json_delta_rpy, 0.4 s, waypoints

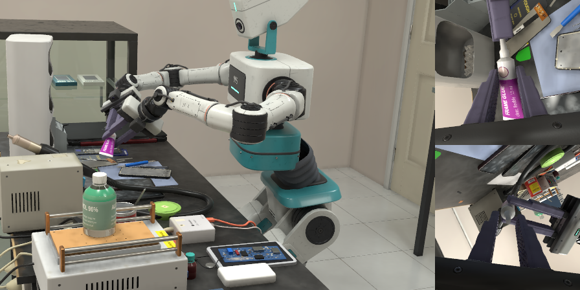R 531 25 148, 22 91 -34, -74 39 56, 27. L 543 89 129, 54 -57 -62, -77 -6 -63, 28. Base. Camera 663 1941 646, -23 -94 -27, -97 22 5

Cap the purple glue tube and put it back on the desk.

{"right": {"position": {"x": 9.2, "y": -38.2, "z": -4.0}, "rotation": {"roll": -20.1, "pitch": -18.4, "yaw": 16.5}, "grip": 0.52}, "left": {"position": {"x": 14.9, "y": 0.8, "z": -9.4}, "rotation": {"roll": 2.0, "pitch": 6.0, "yaw": 1.1}, "grip": 0.19}}
